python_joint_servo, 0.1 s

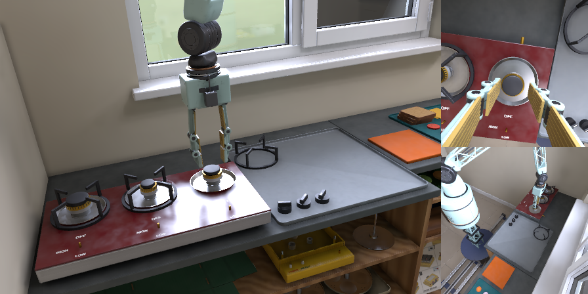R joints 50 56 109 -1 15 42, 500 -554 910, 0 0 -100, -100 0 0, 62. Torso joints 333. Base. Camera 749 416 1409, -25 -87 -43, -95 31 -7
arm.servo_j([0.866, 0.972, 1.908, -0.017, 0.262, 0.725])
arm.gripper.move(0.062)
torso.move(0.333)
base.move(0.000, 0.000, 0.000)

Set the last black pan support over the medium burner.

arm.servo_j([0.926, 0.951, 1.912, -0.005, 0.276, 0.717])
